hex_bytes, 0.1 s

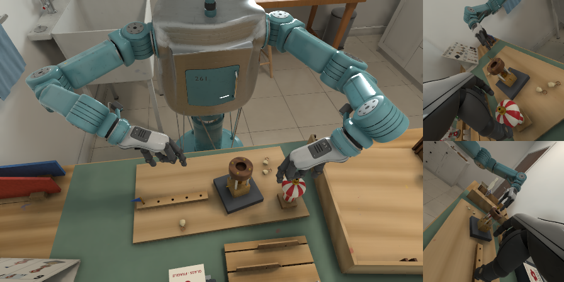R -120 534 385, 26 97 -5, 95 -26 -18, 51, tips 15 2 124, 15 91 125, 7 44 74. L 207 527 333, 0 100 0, 99 0 16, 50, tips 15 -2 124, 16 -91 125, 6 -44 74. Base. Camera 668, -1 76 65, 100 1 0

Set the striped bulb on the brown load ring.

8008008008008008007878008008008008008008008008008027FC8498008008007A1800800800800800800800800800800800800
